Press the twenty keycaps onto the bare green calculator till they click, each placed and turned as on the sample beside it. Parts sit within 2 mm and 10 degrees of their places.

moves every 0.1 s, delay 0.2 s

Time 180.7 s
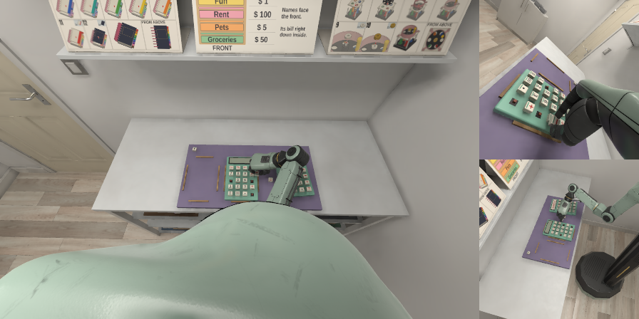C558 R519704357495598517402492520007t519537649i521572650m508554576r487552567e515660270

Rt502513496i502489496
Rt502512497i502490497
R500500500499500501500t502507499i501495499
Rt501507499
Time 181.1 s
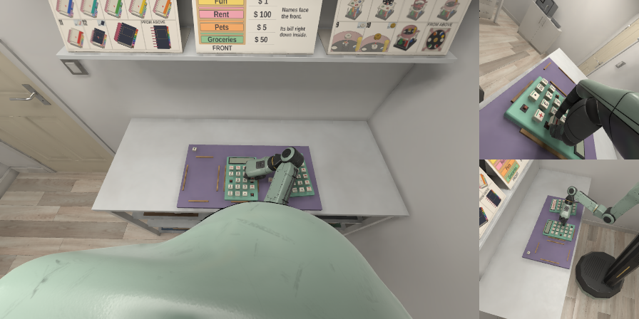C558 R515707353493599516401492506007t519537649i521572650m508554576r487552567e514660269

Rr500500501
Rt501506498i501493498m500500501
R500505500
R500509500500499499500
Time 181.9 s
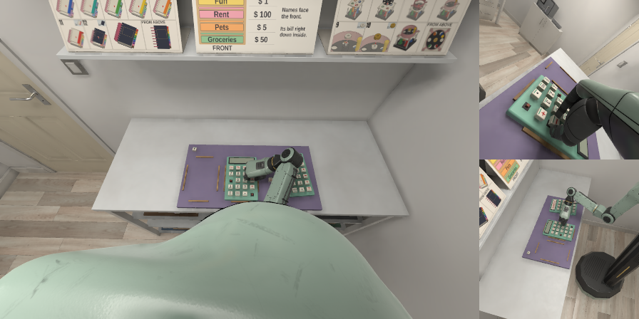C558 R515710353492599515400492505008t519537648i522573650m508554577r487552568e515660270

R500500500t501500500i500502500
R501500500t500499500i500502500
R501499500i500502500
R501497500t500497499i500504500
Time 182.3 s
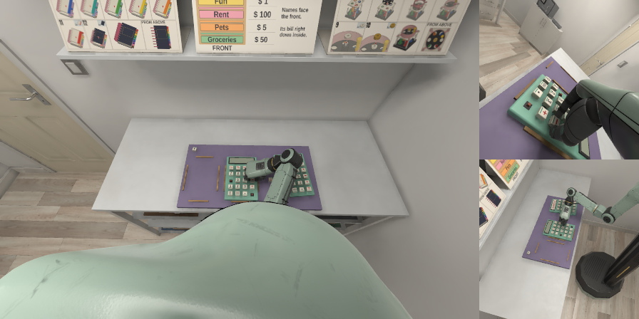C558 R515711353492599515400492505009t519535649i521573650m508554576r487552568e515660270

R499491500t500494500i499509500m500499503r500499503
R495487500t500495500m500500505r500498507
R486492501t500497500i499505500m500500507r500497508
R479499502i499501500m499500507r500498507
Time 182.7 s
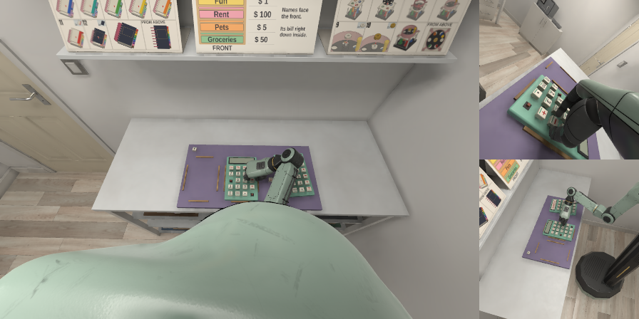C558 R516709353492599515400492505015t519532648i521578650m508554577r487551569e515660270

R485506502m499500507r500499505
R495509501m500500503
R498503500m500500503
R496498500m500500502r500500501
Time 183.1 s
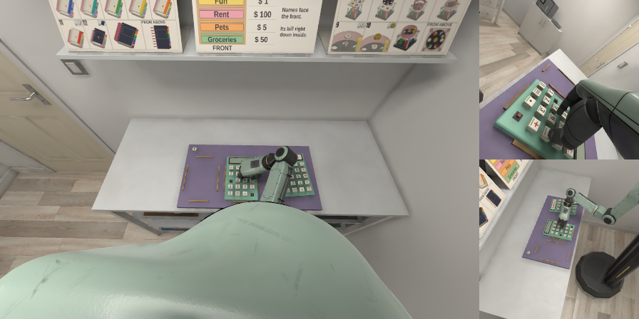C558 R509708353493599514400492505020t519530648i520583650m508553584r487548577e513660269

R497502500
R499507500m500500502
R500507499
hold
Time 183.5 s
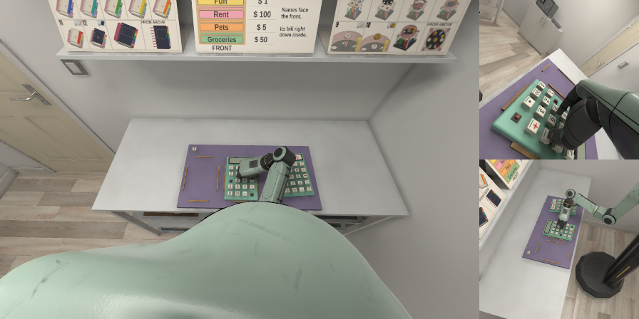C558 R508709354493599515400492505020t519529648i520583650m508553588r487548580e512661269

hold
Rt502500501
R499505500
R499499500
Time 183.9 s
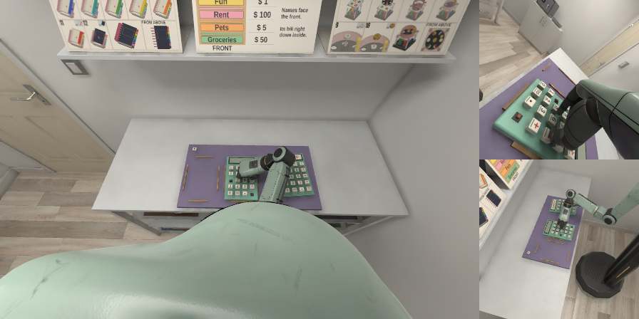C558 R508709354494599515400493505019t518530648i520583650m508553589r487548580e512661269

R499493501t502498501i500501500
R495489504
R489490509501501501500t500499500
R478494517502501500500
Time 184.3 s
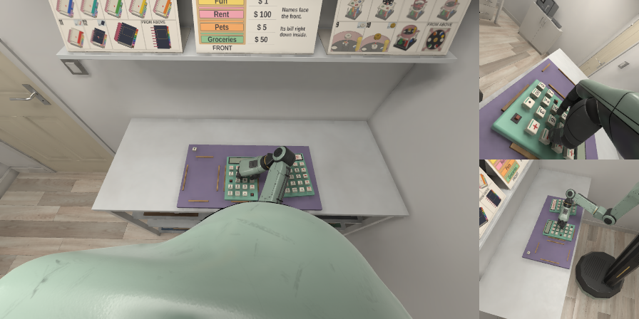C558 R508707353493599514400492505019t520530649i520583650m508553589r487548580e512661269

R468496524502501500500
R461497530502501500500
R458497532502501501500
R457497533503501501500
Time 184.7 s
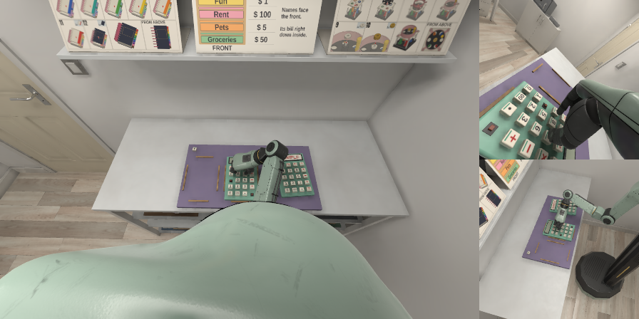C558 R499704361493598516400492506021t520529649i520584650m508553589r487548580e511660273

R457498533503501500500
R457499533503501500500
R456499533503502501500
R457500533
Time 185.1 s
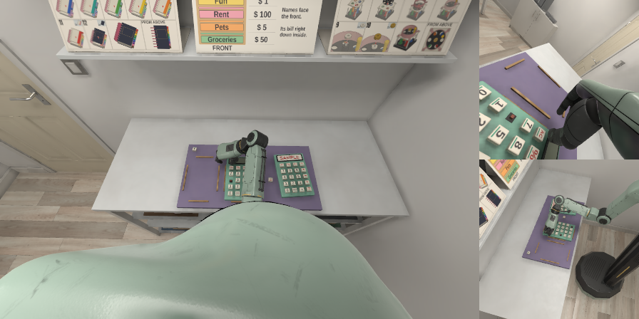C558 R480704375494598519401492507021t520529649i520584650m508553590r487548580e506657282

R457501533503501500500
R457501533503501500500
R458502532503501500500
R460504530503501500500
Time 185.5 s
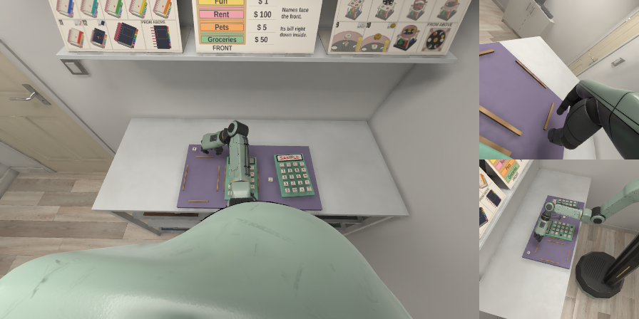C558 R461704390494598521401492509021t520529649i520584650m508553590r487548580e500651294

R464507527503501501500
R475513520503501501500
R486516512503501500500
R494511504
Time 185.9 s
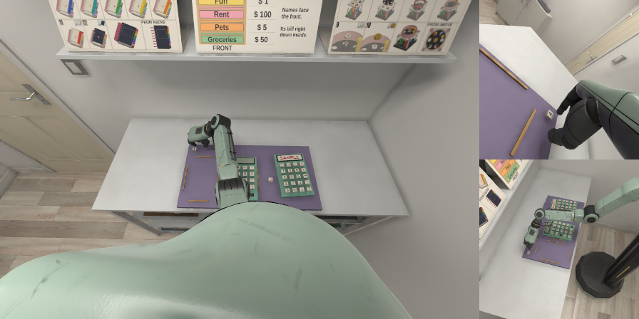C558 R443706403495597524401492510021t520529649i520584650m508553590r487548580e492641308

R499503501
hold
hold
R492506497
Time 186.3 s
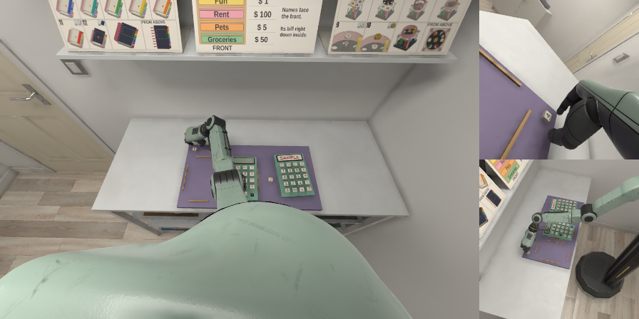C558 R439710407495596526401492510021t520529649i520584650m508553590r487548580e490638311

R485511494501500501500t500501500i500499500
R488514496
R494514499t500503500i500498500
R498511500t499506500i500495500
